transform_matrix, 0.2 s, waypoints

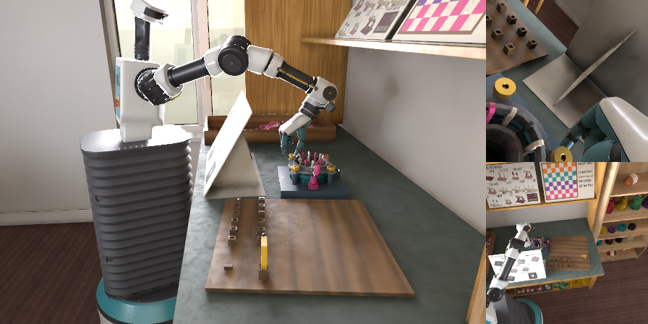R 417 -499 91, 0 0 -100, -99 15 0, 10, tips 12 29 124, 16 64 126, 6 45 62, -10 43 56, -22 42 51. Base. Camera -189 -1459 477, 38 86 -34, 91 -41 -2
matrix: -0.148 -0.989 0.002 0.417 -0.989 0.148 -0.005 -0.499 0.004 -0.003 -1.000 0.091; gripper: 0.010; thumb: 0.012 0.029 0.124; index: 0.016 0.064 0.126; middle: 0.006 0.045 0.062; ring: -0.010 0.043 0.056; little: -0.022 0.042 0.051
base: 0.000 0.000 0.000

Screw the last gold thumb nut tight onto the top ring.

matrix: -0.155 -0.988 0.003 0.417 -0.988 0.155 -0.005 -0.499 0.004 -0.004 -1.000 0.092; gripper: 0.014; thumb: 0.012 0.025 0.124; index: 0.016 0.068 0.126; little: -0.022 0.042 0.052
